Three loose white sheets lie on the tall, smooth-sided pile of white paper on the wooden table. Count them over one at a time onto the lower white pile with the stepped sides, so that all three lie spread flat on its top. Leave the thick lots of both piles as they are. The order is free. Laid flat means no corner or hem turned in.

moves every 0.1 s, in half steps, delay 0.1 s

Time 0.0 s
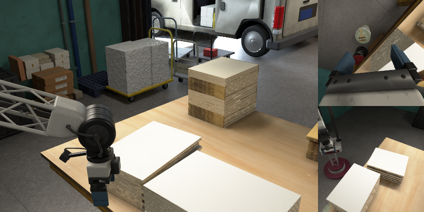C523 R460645439500600500502500600094e314545412

hold
R515504510500494500500
R541506528500488500500
R567512547500478500500
R587514561500472500500
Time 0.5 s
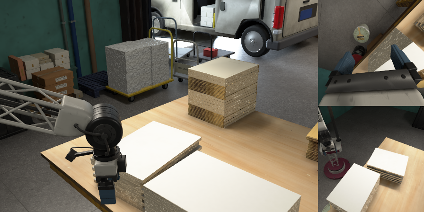C523 R468646444500600500494500600094e322547414

R598518568500468500500
R602520570500468500500
R600520572500468500500
R600524570500468500500
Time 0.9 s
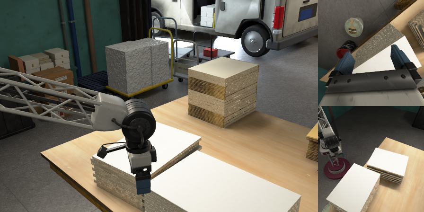C523 R488651458499600500471500596094e344554422

R600526568502468498500
R600530570502468498500
R598534568500468500500
R598538568500468500500
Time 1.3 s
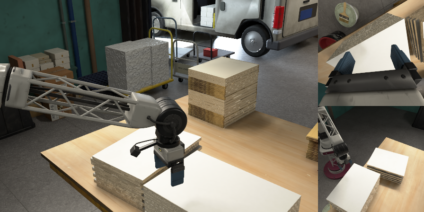C523 R509656472499600500450500586094e365565430

R595544566502470498500
R589548563502472498500
R578554552500474500500
R563554542500480500500
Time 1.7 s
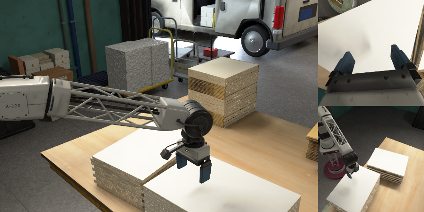C523 R527666485499600500433500574094e383579439

R543550530500486498500
R528540519500492498500
R515524510502496498500
hold
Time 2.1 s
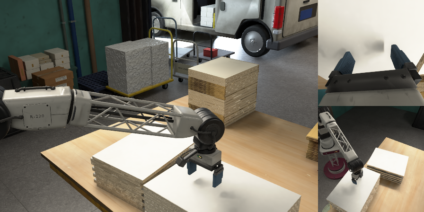C523 R534675490500600500428500569094e391586442

R500500502
hold
hold
R500502500
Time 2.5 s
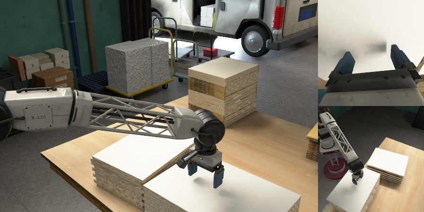C523 R534675490500600500428500569094e391586442

R500506500
R500512502
R500516500
R500516500
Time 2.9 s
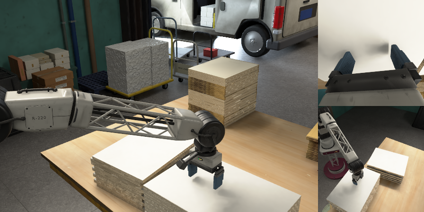C523 R534677490500600500428500569094e391587442

R500512500
R500510500
R500508500
R500506500
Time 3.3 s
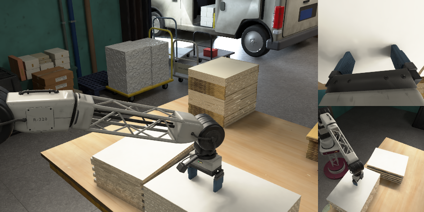C523 R534679490500600500428500569094e391587442

R500508500
R500510500
hold
R500512500
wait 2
R500512500500500500490
R500512500500500500490
R500510500500500500490
R500508500
R498508502
R496508504500500500490
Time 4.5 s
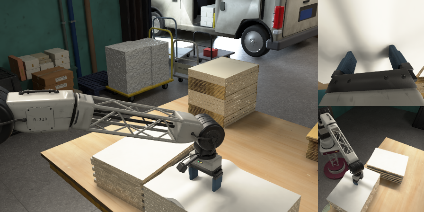C523 R534679490500600500428500569085e391587443

R494506505500500500490
R494506505500500500490
R494506505
R496506504500500500494
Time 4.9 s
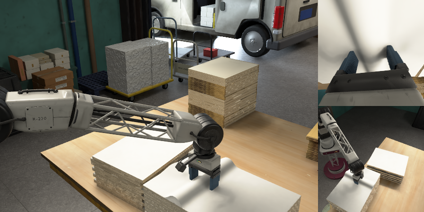C523 R533679491500600500428500569075e391587443

R496506504
R496506502
R496506502
hold
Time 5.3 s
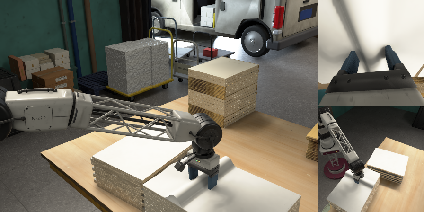C523 R533679492500600500428500569069e390586443

hold
R500506500500500500503
hold
hold
hold
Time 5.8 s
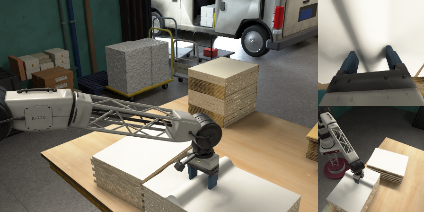C523 R533679492500600500427500569072e390586443

R500506500500500500497
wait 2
R500496500509500511509
R500492500520500522500
R502490498525500528500
R502490498525500526500
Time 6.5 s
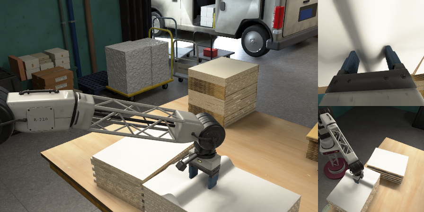C523 R533677492491599509428487568071e394589441

R502494498516500516500
hold
hold
hold
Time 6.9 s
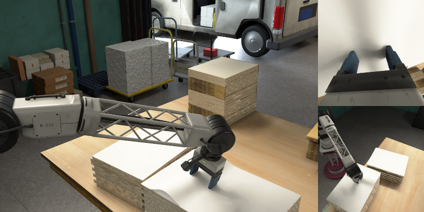C523 R533676492482597517430475567071e396591440

hold
R487482511489500489500
R474460525475500474500
R458450541466500463500
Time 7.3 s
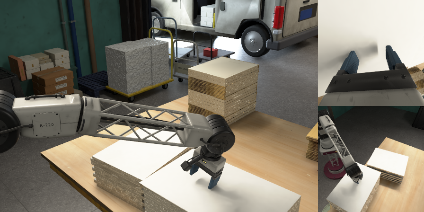C523 R531674494487598512429482568071e391586442

R451464547464500460500
R443476554462500460500
R440484557460500460500
R440492557459500458500
